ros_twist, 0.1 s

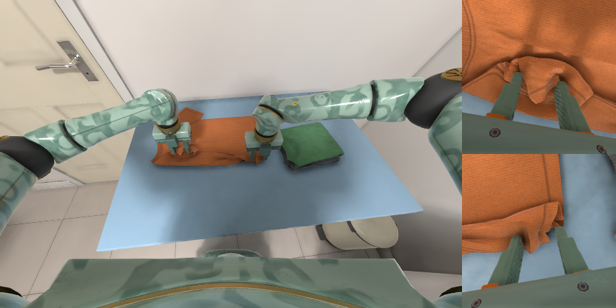R 468 -102 27, 1 -1 -100, 9 -100 1, 40. L 498 189 30, -1 0 -100, 10 -100 0, 40. Base. Head 0 56. Camera 159 0 507, 56 0 -83, 0 -100 0

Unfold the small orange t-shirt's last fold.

right_twist: {linear: {x: -0.003, y: 0.000, z: -0.002}, angular: {x: 0.00, y: 0.00, z: 0.00}}
right_gripper: {position: 0.030}
left_twist: {linear: {x: -0.002, y: 0.000, z: -0.004}, angular: {x: 0.00, y: 0.00, z: 0.00}}
left_gripper: {position: 0.030}
cmd_vel: {linear: {x: 0.000, y: 0.000}, angular: {z: 0.00}}
head: {pan: 0.00, tilt: 0.00}
